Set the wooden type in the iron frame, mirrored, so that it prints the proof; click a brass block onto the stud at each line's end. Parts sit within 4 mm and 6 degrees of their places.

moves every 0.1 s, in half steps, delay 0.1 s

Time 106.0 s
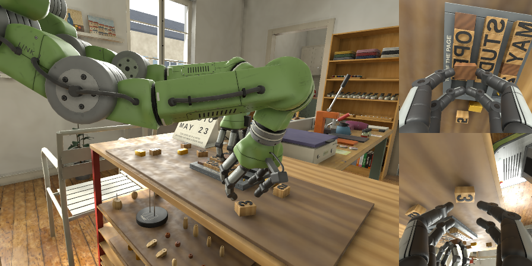C512 R532557370488590543404500473042t518471646i518529647m482529646r482471647e462505341 L533555416499600500567500574034t519524647i518474647m482493642r482507641e456491418

L518510460499510497500
L507506481
L500502496
hold
hold
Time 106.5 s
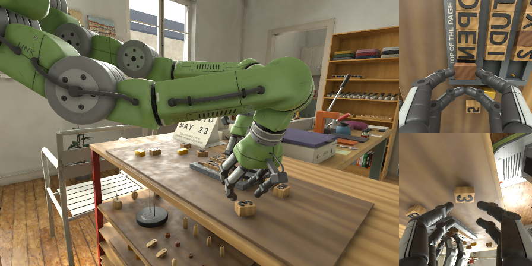C512 R532557370488590542404500473042t518471646i518529647m482529646r482471647e462505341 L539557406500600500573500568034t519524647i518474647m482493642r482507641e462486413

hold
hold
L497498503
L496498505
hold
hold
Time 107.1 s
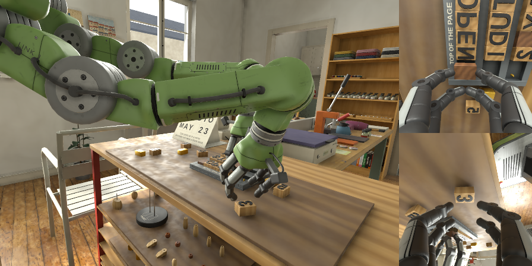C512 R532557370488590542404500473042t518471646i518529647m482529646r482471647e462505341 L539557406500600500573500568034t519524647i518474647m482493642r482507641e462486413

hold
R498506499t500498500i500502500m500502500r500498500 L497502501
R498512499 L499506502
R500514500 L497512501
R500514500 L497514501
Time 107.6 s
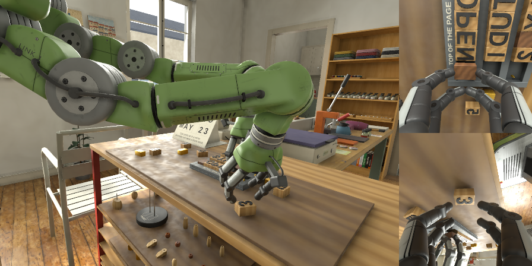C512 R532559369488590542404500473045t518469646i518531647m482531646r482469647e462505341 L539558406500600500573500568034t519524647i518474647m482493642r482507641e462486413

R497512501 L497514501
R496508500 L497510501
R496506500 L496510500
R497506501 L495510502
L494504504
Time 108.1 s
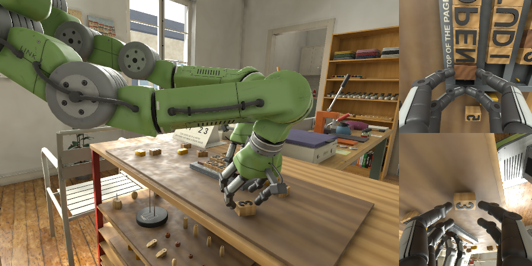C512 R532562369488590542404500473046t518469646i518531647m482531646r482469647e462507341 L539563406500600500573500568034t519524647i518474647m482493642r482507641e463487413

L492500507
hold
hold
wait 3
R497498503
hold
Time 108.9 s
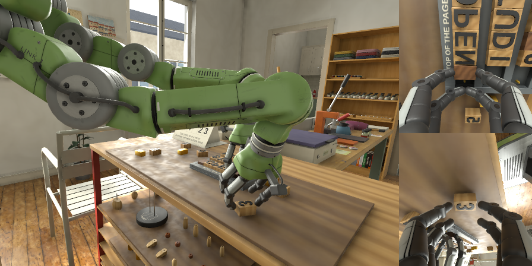C512 R532563370488590542404500473046t518469646i518531647m482531646r482469647e462507341 L538563407500600500573500568034t519524647i518474647m482493642r482507641e462488413

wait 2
R496500500t500505500i500494500m500495500r500506500 L495500502t500492498i500512497m500501499r500499499
Rt500510500i500489500m500489500r500511500 Lt501500500i500501500m500501500r500499500
R497500501t500511500i500488500m500488500r500512500 L495502502t500501500i500499500m500499500r500501500
Rt501500500i500498499m500495500r500504500 Lt500501500i500499500m500498500r500502500
Rt500504498i500490497m500496498r500504498 L496500500t500502500i500498500m500497500r500503500
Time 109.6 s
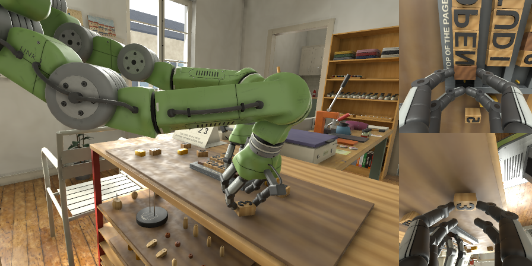C512 R532563370488590542404500473036t518475647i518527648m482522647r482478647e462507341 L538563407500600500573500568037t519526647i518473647m482493642r482507642e462488413

Rt500510496i500483494m500491496r500510495 L496494500t500502499i500497500m500497500r500503500
Rt500514495i500479492m500486494r500515493 L496478500t500506500i500493500m500486503r500514503
R498496499i500479493r500511496 L497462501t500504500i500495500m500484504r500516504
R498480499t500515496i500477493m500492498r500508498 L495466506500502500500t500501500i500499500m500485504r500515504
R501462503500506500500i500478493r500503500 L488478516500504500500i500503500m500491502r500509502
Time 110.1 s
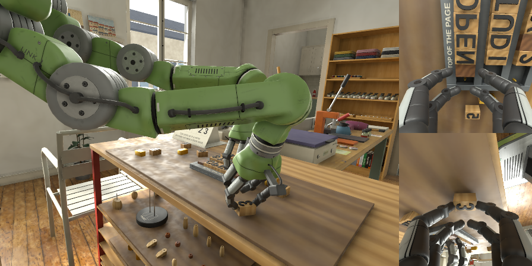C512 R532563370488590542404500473035t518475646i518525646m482508641r482492641e462507341 L538559407500600500573500568048t519531647i518467647m482481644r482519644e461488413

R512452512500522500500m500498500 L481486531499508497500m500495501r500505501
R527452523500540500500 L475492544497512497500
R538470533500556500500 L473496554495514497500
R544488538500566500500 L471496557496514498500m500499500
R545498541500572500500e495536506 L471498557496514498500e486508516
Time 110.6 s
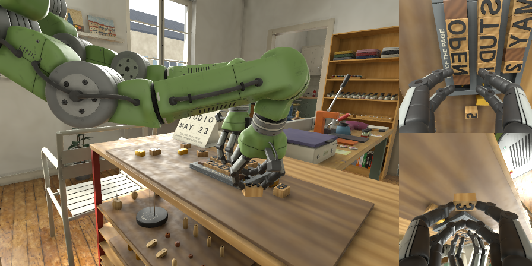C512 R538553374500590544400500500034t518475646i518525646m482507642r482493641e461507342 L534556416502600498578500562045t519530646i518470647m482472646r482529646e455493419

R544498542501572498500 L472498555496514498500
R541498545501572498500 L470498556495514497500
R538498546501572498500 L470498556495514496500
R533498548501570498500 L470500556496514498500
R529498551499570497500 L471498557496514498500
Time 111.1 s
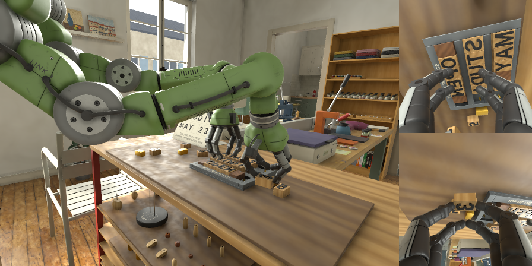C512 R551553386527590534422499562034t518475647i518525646m482507642r482493641e461514344 L526555432505600493586500551045t519530646i518470647m482471646r482529646e447497426

R526498554500572500500 L471498557496514498500
R521498556501572498500 L471498557496514498500
R515498558501572498500 L471498557496514498500
R512498560500572500500 L471498557496514498500
R508498563500570500500 L470500555496514498500
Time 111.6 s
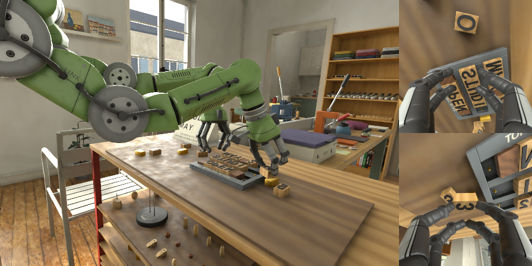C512 R558553400543590510477500597034t518475647i518525646m482507642r482493641e468514353 L519555447505599489592499539045t519530646i518470647m482471646r482529646e441498433

R506498564501570498500 L470502555496512500500
R503498565501572498500 L471508553496512500500
R502498567500570500500 L478510547496512498500
R499500565502566501500 L482512534498508499500
R497500558503560499500 L488512521498504499500
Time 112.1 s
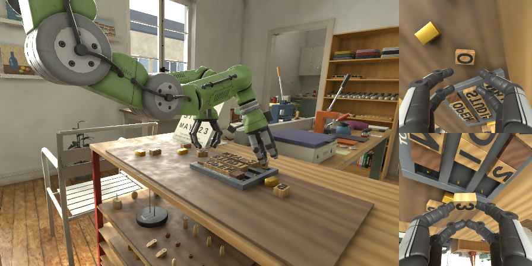C512 R560553417539590480542501591034t518475647i518525646m482507642r482493641e482506374 L512557461505599484596500527045t519530646i518470647m482471646r482529646e438498440

R498502543501546498500 L492508507500502500500
R498504528501530498500
R499504513503516499500
hold
hold
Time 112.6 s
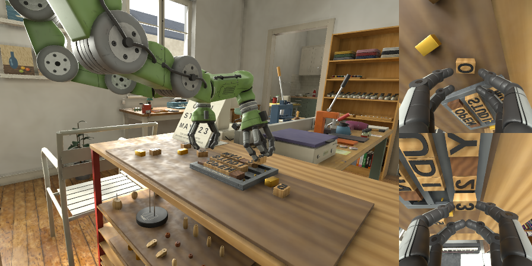C512 R560555427530589467573500568034t518475647i518525646m482507642r482493641e490496389 L510559464505599483597500525045t519530646i518470647m482471646r482529646e437498441

L498498499
hold
hold
hold
R497498497
hold
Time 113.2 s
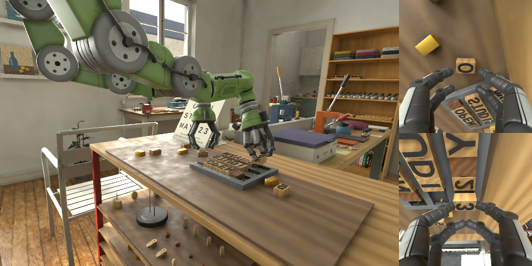C512 R560555427530590468573500568034t518475647i518525646m482507642r482493641e490497389 L511559464505599484597500525045t519530646i518470647m482471646r482529646e437498442

R499498497
R499498497t500516495i501478493m500498499
hold
R498500499 L498502499t500501500i500499500m500498500r500502500
R498502499500498500500 L498508499
R498506499 L498514499
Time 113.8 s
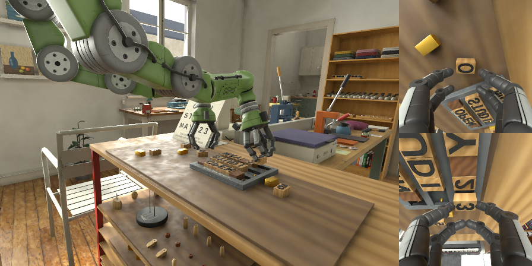C512 R560555427530590468573500568034t518475646i518525647m482507642r482493641e490497388 L510559464505599484597500525045t519531646i518470647m482470646r482529646e437498442

R497512497 L499514497
R497516497 L497512497
R498516499 L498510499
R498510499 L498508499
R496508500 L498506499
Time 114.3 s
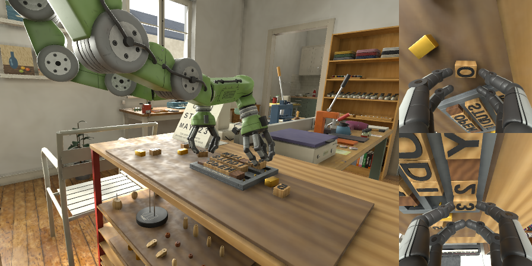C512 R560559427530590468572500569034t518475646i518525647m482507642r482493641e490498388 L511563464505599484597500525046t519531646i518469647m482469646r482530646e437500442

R496506500 L496504498
R494502504
R494498504
Ri501478493
hold
hold
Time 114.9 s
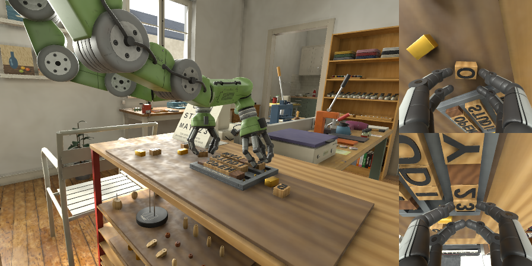C512 R559560428530590468572500569034t518475646i518525647m482507642r482493641e490498389 L510564464505599484597500525046t519531646i518469647m482469646r482530646e437500441

Rt500508497i501489497m500499499r500501499 L498500499t500495500i500505500m500505500r500495500
R496500500t500501500i500500501m500499500r500501500 Lt500489500i500511500m500511500r500489500
Rt500499500i500501500m500501500r500499500 L498500499t500488500i500512500m500511500r500489500
Rt500499500i500501499m500502500r500498500 Lt499500500i500501500m500505500r500496500
R498496499t500498500i500502499m500503500r500497500 Lt499496498i500509497m500504498r500497498
R499492497t500498500i500502500m500503501r500497501 Lt500490496i500517494m500510496r500490496
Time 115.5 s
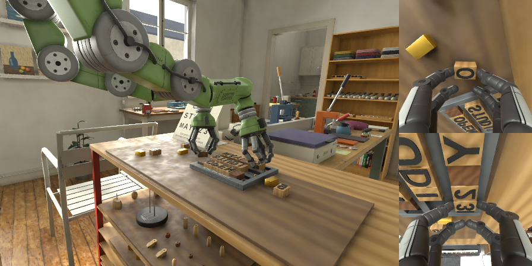C512 R559561428530590468572500569039t518473647i518527647m482508642r482492641e490498389 L511564464505599484597500525037t519526648i518473648m482479646r482520646e437500441

R499476497t500495500i500505500m500513503r500487503 Lt500485495i500521493m500514494r500486494
R498462495t500497500i500502500m500516504r500484504 L498496499r500489496
R498462486502500501500t501500500m500515503r500485503 L498482499t500484495i500523493m500508498r500492498
R499474469503500503500t500502500i500499500m500510502r500490502 L500468496m500503499
R501484441507500508500e496510456 L512454479500494500500m500502500e504494500
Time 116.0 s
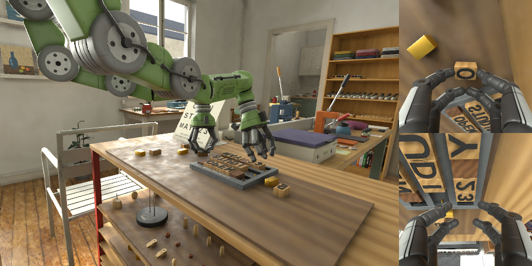C512 R559554427530590469572500569046t518469647i518531647m482524645r482477645e489498387 L510563464505599484597500525035t518525646i518475647m482493641r482507641e437500441

R502492415511500509500i500499500r500497501 L529450461500488500500
R502498400512500512500 L545464441499484502500
R503502393511502514500m500501500 L553484428499480502500
R504502392512502512500 L557494423500478500500
R503502393512500512500 L559498424501478498500
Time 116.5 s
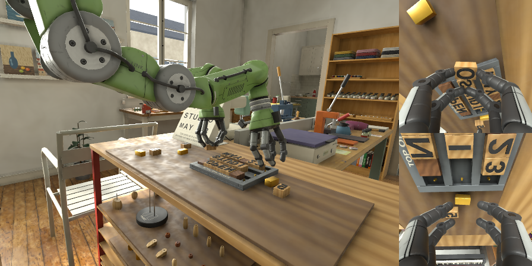C512 R560553405522595478572500569044t518470647i518530647m482529646r482471647e486504371 L520554453506599484593501537034t518525646i518475647m482493641r482507641e443497438

R502500395513500515500 L557498425499478497500
R502500395513502515500e504504471 L557498425499476497500e542470471
R500502394512502512500e498496451 L557498425500476500500e524478482
R500502394512500512500 L557498425500478500500e547468469
R500502399512500512500 L553502428501480498500e549462470
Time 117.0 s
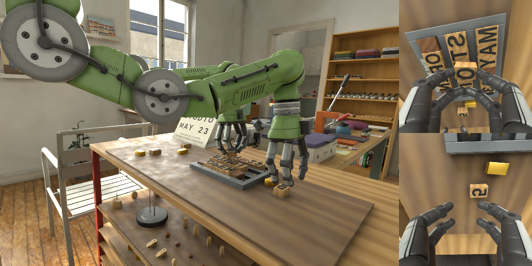C512 R561553376510599491573499569044t518470647i518530647m482529646r482471647e484506354 L537554432509599486583500556034t518525646i518475647m482493641r482507641e454492429

R502500409510500511500 L549502437499480497500
R501500430507500510500 L535508452499484497500i499523492
R500498456504500506500 L522508471499490497500i499523492
R497498479 L508506488i499523492
Li499523492
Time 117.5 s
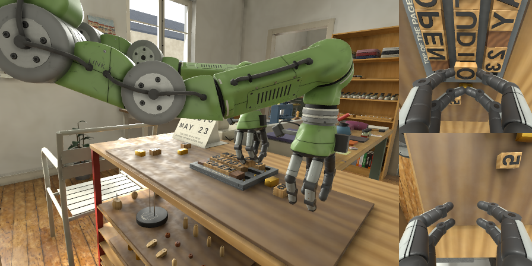C512 R562554355500600500572500569043t518470647i518530647m482529646r482471647e486505345 L549556417511599487573500568034t518525646i518475647m482493641r482507641e465483422

L496498500i499523492
L496498500i498523492
Li498523492
Li498523492
L496500500500498500500i498523492
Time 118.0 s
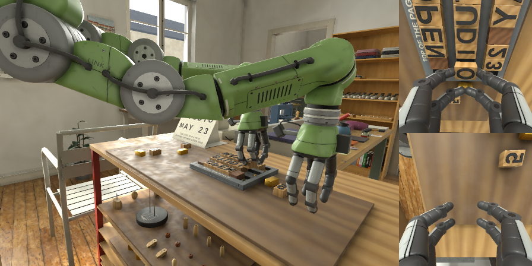C512 R562554354500600499572500569043t518470647i518530647m482529646r482471647e486505345 L549556416512598487573500568034t518525646i518475647m482493641r482507641e465483422

L497502503i498523492
L497506503500498500500i498523492
L495512502i498523492
L496514500i498523492
L496514500i498523492
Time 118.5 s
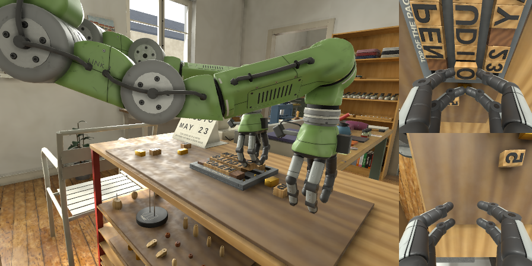C512 R562554354500600499572501569043t518470647i518530647m482529646r482471647e486505345 L549558417512598487572500569034t518525646i518475647m482493641r482507641e466483422

L496510500i498523492
L495512502i498523492
L492510503i498523492
L490502507i498523492
L491498505i498523492
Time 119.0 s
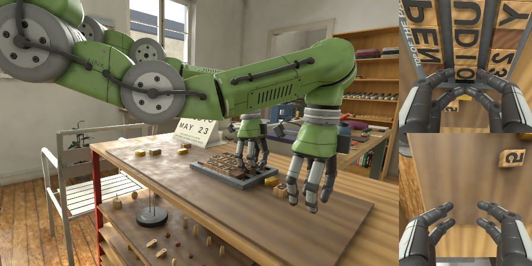C512 R562554354500600499572501569043t518470647i518530647m482529646r482471647e486505345 L549562417512598487572500569034t518525646i518475647m482493641r482507641e466483422

Li498523492
L495498502i497523492
Li497523492
Li497523492
R497498503501494498500t500499500i500501500m500502500r500498500 Lt500492498i499512497m500501500r500499500
R496498509499484497500 L495500502t501500500i500501500m500501500r500499500
R495498520497468497500 Lt500501500i500499500m500499500r500501500
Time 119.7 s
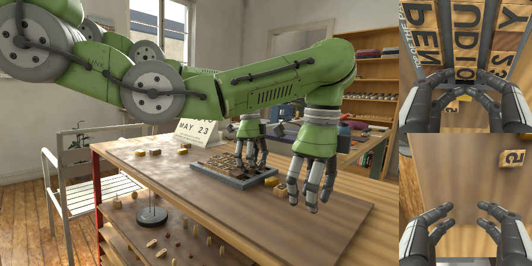C512 R562554354500600500571500570044t518470647i518530647m482530646r482471647e485505345 L549562417512598487572500569035t518525647i518475647m482493642r482507642e465484422

R497498531496452494500 Lt500501500i500499500m500498500r500502500
R495500540495440491500 Lt500502500i500498500m500497500r500503500
R494500541495434491500 L495498502t500503500i500497500m500497500r500503500
R492500542496432489500 L496486500t500506500i500495500m500487503r500513503
R494498541498430490500 L496466500t500506500i500495500m500484504r500516504
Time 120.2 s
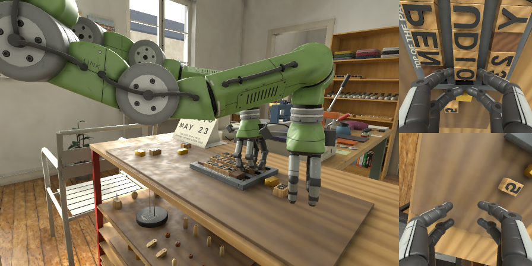C512 R561554363507600498532500595045t518470647i518531647m482531646r482469647e482505348 L549562418512598487572500569041t518528647i518472647m482490642r482510642e465484422

R494500541501430489500 L492458503t500502500i500498500m500485504r500515504
R494500541502430490500 L486468507t500498500i500502500m500491502r500510502
R492500541502430490500 L471478520502500501500t500496500m500495501
R494498541503430488500 L455486536503500503500r500503500
R494498541505432489500 L442492546505500504500t500499500m500498500
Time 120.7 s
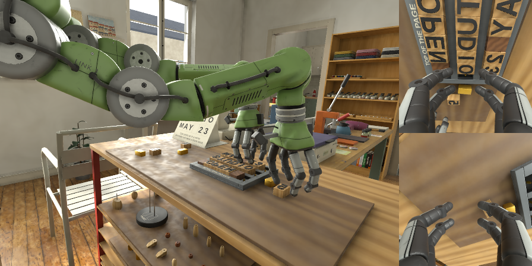C512 R560555374516599505467500594045t518470647i518531647m482531646r482469647e477507349 L546554420512599488572500569045t518531647i518470647m482472646r482528646e461487423

R494498541506432492500 L435496551505500504500
R495498540508430493500 L431500554505500504500
R495498540510430493500 L431500554504500506500
R497498540511430494500 L432500557506500507500
R499496541511430496500 L432502557506500507500
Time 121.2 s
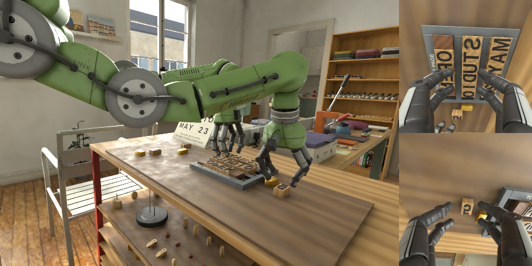C512 R559555386514596522416500554045t518470647i518531647m482531646r482469647e477507349 L529553433509599492572500569043t518530647i518470647m482471646r482529646e447498428

R497498540511430496500 L433502555504500506500
R497496540511430496500 L433502555505500504500
R497496540512430499500 L432500557506502505500
R496496542511430501500e531488510 L432500557506502507500e459498512
R499500541510432502500e527500513 L434502553506500507500e462494511
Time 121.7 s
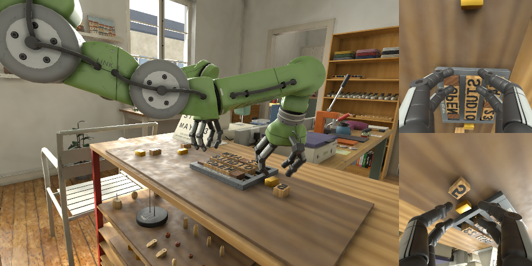C512 R559554398496593536400500491045t518470647i518531647m482531646r482469647e487503352 L511554448505600496572499569043t518530647i518470647m482471646r482529646e434503431

R499504539509436504500 L437502550504500506500
R501508531506446505500 L448502542505500504500
R501512522505462503500 L462500531503500503500
R497514512503480499500 L476500520
R496504505501492498500
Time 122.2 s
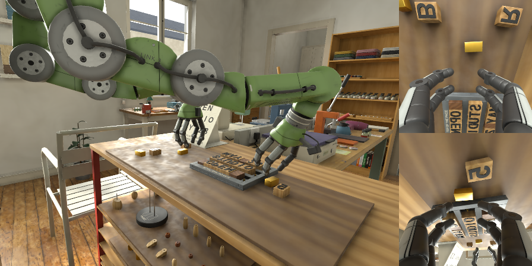C512 R558557407474590535419499442045t518470647i518531647m482531646r482469647e501498359 L496554460501600500572500569043t518530647i518470647m482471646r482529646e424503433

L496500500502500501500
hold
hold
hold
R499506497
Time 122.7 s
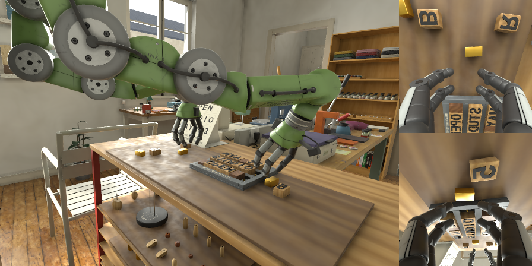C512 R558557408473590535421500439045t518470647i518531647m482531646r482469647e502498360 L495554461500600500572500569043t518530647i518470647m482471646r482529646e424503433

R499512497500502500500
R501514498
R498514499
R496514498
R497512501
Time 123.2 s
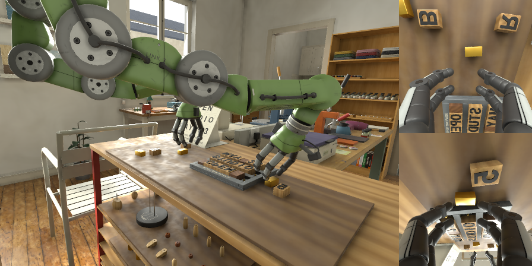C512 R558561407473590535420500439045t518470647i518531647m482531646r482469647e502499359 L495554461500600500572500569043t518530647i518470647m482471646r482529646e424503433

R497508501
R497506501
R498502499
hold
hold
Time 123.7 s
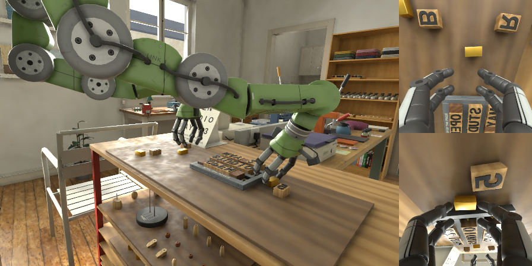C512 R558563407473590535420500440045t518470647i518531647m482531646r482469647e502499360 L495554461500600500572500569043t518530647i518470647m482471646r482529646e424503433

Rt500506500i500494500m500495500r500506500
R498500499t500512500i500489500m500489500r500511500
Rt500512500i500488500m500489500r500512500
Rt500502499i500498499r500504500
R496500500t500505497i500489496m500496498r500504498
Rt500511495i500481493m500491496r500510495
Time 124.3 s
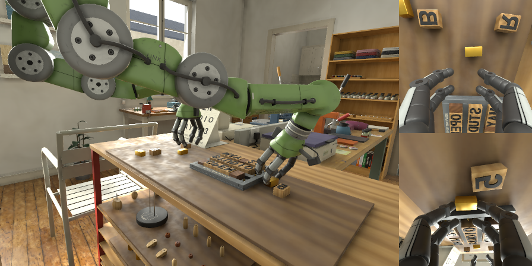C512 R559563407474590535420500440036t518475648i518528648m482520646r482480647e502499360 L495554461500600500572500569043t518530647i518470647m482471646r482529646e424503433

Rt500516494i500477492m500487494r500515493
R497492501i500478493r500512495
R489458510500496500500t500515495m500495498r500506498
R477430522500492500500m500499500r500501500
R457450542500488500500
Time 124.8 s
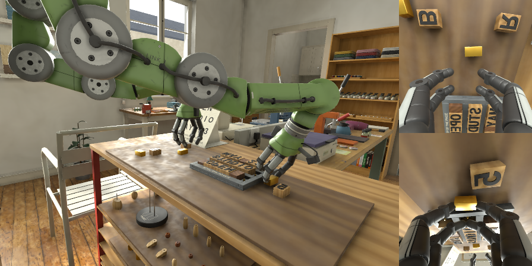C512 R558560408473590535421500439034t518476646i518526646m482508641r482494640e502499360 L495554461500600500572500569043t518530647i518470647m482471646r482529646e424503433

R443490557500484500500 L496498500
R461504542500488500500
R486500516
hold
hold
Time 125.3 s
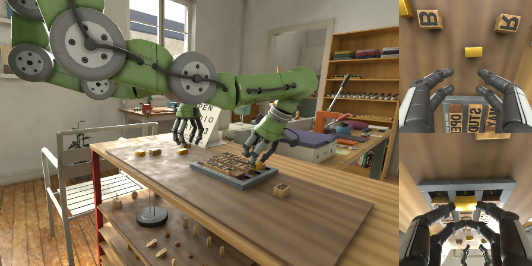C512 R549555418470590532427500432035t518476646i518526646m482508641r482493641e497498364 L495554462500600500572500569043t518530647i518470647m482471646r482529646e424503433

R500502496
R502504496500502500500
R501508498
R498512499
R496512500
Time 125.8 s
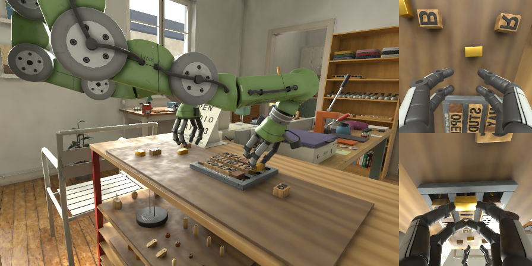C512 R549557417470590532427500432035t518476646i518526646m482508641r482493641e498499364 L495554461500600500572500569043t518530647i518470647m482471646r482529646e424503433

R495506502
R496504500
R497504501
R498506499
R498506499
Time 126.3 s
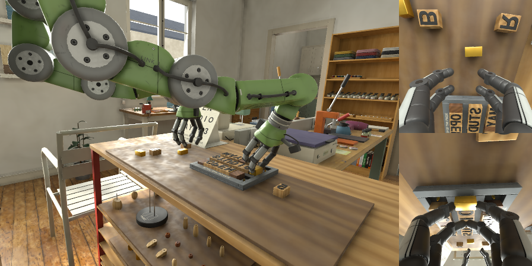C512 R549559417470590532427500432034t518476646i518526646m482508641r482493641e498500364 L495554461500600500572500569043t518530647i518470647m482471646r482529646e424503433

hold
hold
hold
R499504497t500507498i500489497 L489500499500508500500t500501500i500499500m500498500r500502500
Rt500499500i500499500 L476500500498518499500
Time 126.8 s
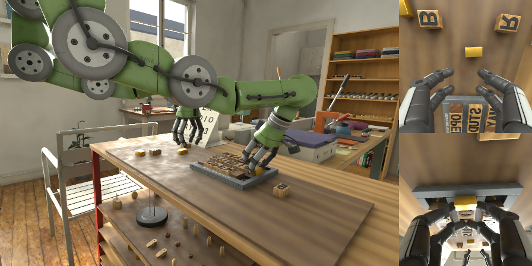C512 R549560418470590532427500432034t518476646i518526646m482508641r482493641e498500364 L495554462500600500572500569043t518530647i518470647m482471646r482529646e424503433

Ri500501500m500501500r500499500 L461500499496530498500t500501500m500499500
Rt500498500i500501500m500502500r500498500 L450500499495540497500i500499500
R498498499t500498500i500502500m500503500r500497500 L443502500495546497500
R498492499t500498500i500502500m500504501r500497501 L437502502495550497500
R498476499t500497500i500504500m500513503r500487503 L436502501495552497500
